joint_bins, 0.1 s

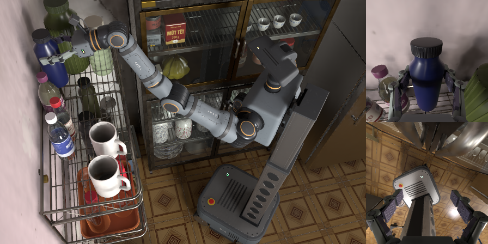R joints -41 -5 123 -4 -82 22, 215 -201 684, 0 0 -100, -42 -91 0, 106. L joints 111 16 41 -26 -74 7, 670 518 1577, 75 62 -21, 64 -77 0, 69. Torso joints 708. Camera -85 992 2326, 28 -51 -81, -85 -52 4

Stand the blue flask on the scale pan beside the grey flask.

128 128 128 128 128 128 255 128 128 128 128 128 128 143 128
